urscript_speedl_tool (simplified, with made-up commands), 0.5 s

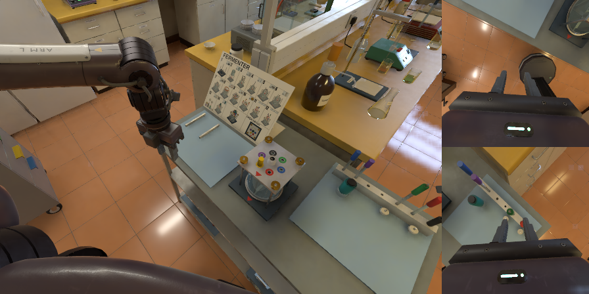R 646 526 270, -2 91 42, 100 1 3, 32. L -156 478 364, 0 100 0, 88 0 -47, 37. Base. Camera 749, 0 78 63, 100 0 0

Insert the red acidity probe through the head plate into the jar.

right: speedl(in_tool([-0.022, 0.035, 0.029, -0.03, 0.00, 0.06]), a=5)
right: rq_move(181)
left: speedl(in_tool([0.000, 0.001, 0.000, 0.00, 0.00, 0.00]), a=5)
left: rq_move(168)
set_base([0.000, 0.000, 0.000])
